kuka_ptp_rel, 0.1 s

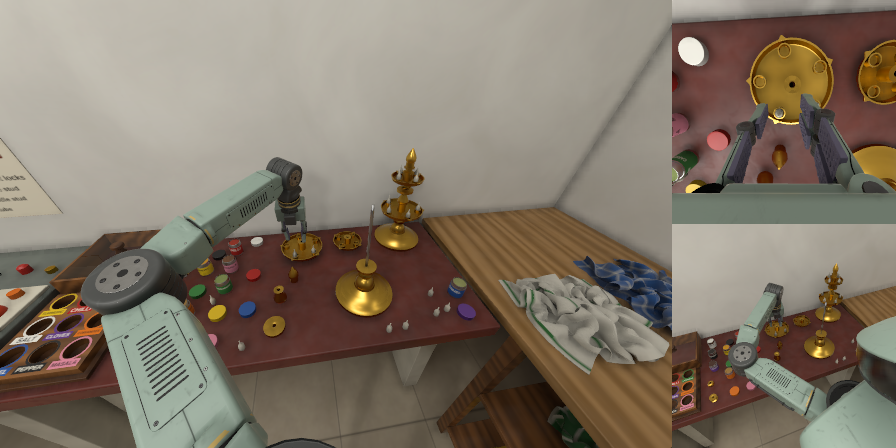R joints -32 98 84 85 90 87 -37, 840 -119 103, 22 -6 -97, -28 -96 0, 41. Torso joints 600. Base. Camera 238 -32 566, 76 -30 -58, -36 -93 0

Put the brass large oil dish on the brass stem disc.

PTP_REL {A1 -0.60, A2 0.36, A3 0.12, A4 2.33, A5 2.75, A6 -2.18, A7 -3.27}
GRIP(42.6)
